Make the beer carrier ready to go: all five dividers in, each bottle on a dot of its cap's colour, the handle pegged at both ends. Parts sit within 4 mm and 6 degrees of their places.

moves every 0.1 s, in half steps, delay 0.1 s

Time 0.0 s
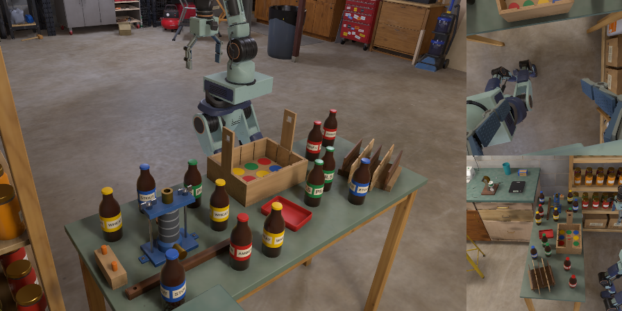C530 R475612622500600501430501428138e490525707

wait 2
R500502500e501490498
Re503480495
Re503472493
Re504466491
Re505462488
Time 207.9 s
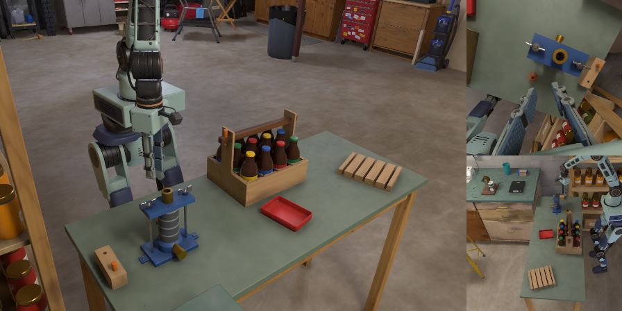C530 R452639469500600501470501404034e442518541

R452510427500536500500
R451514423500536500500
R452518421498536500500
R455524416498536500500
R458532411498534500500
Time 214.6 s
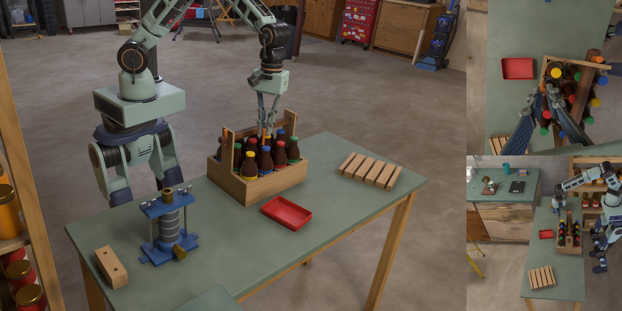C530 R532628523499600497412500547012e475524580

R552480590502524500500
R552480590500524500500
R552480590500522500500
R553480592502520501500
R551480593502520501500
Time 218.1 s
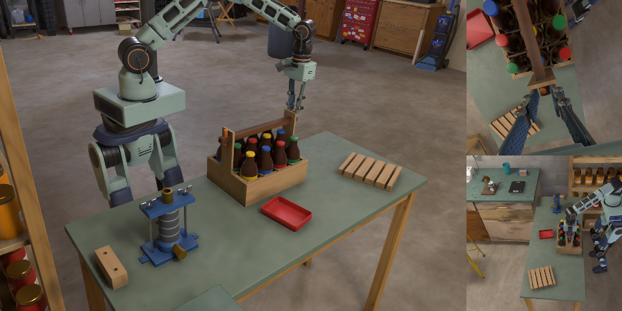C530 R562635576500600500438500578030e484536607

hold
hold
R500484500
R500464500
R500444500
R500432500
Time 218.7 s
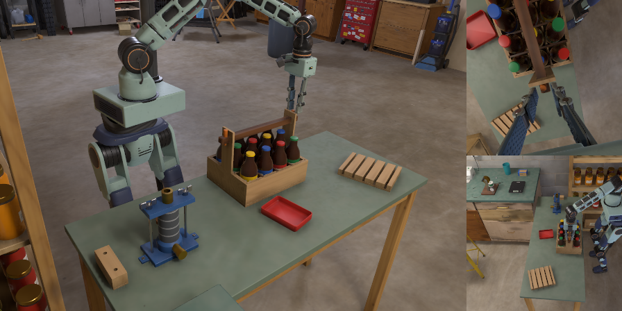C530 R561629576500600500438500578030e483535606

R500426500
R500428500
R500440500
R500460500
R500478500
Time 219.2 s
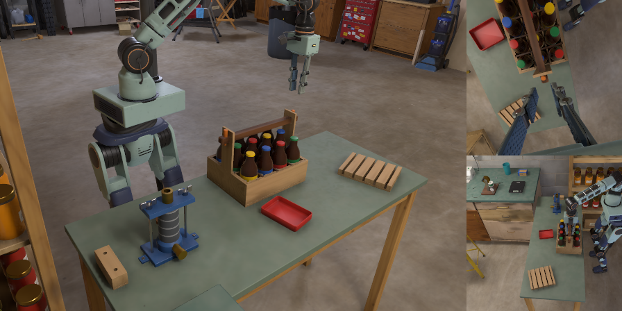C530 R561611576500600499438501578030e479530604

hold
hold
hold
hold
hold
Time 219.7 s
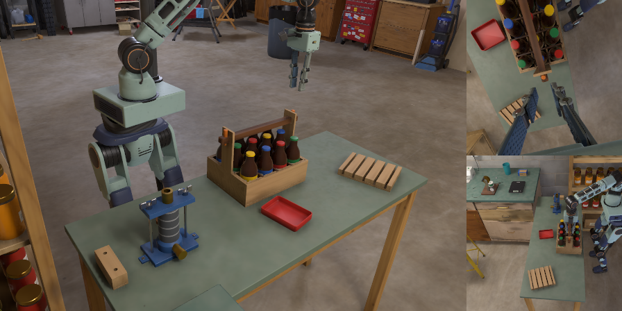C530 R561610576500600500438500578030e478530604

hold
hold
hold
hold
hold
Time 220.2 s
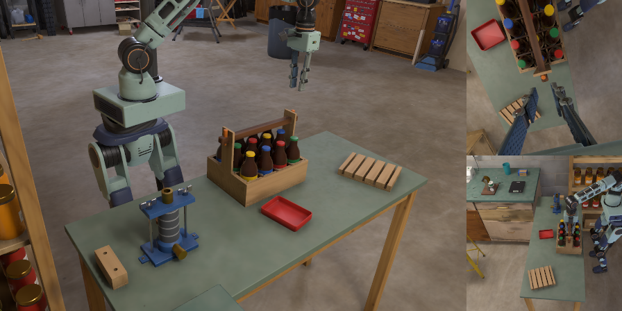C530 R561610576500600500438500578030e478530604

done
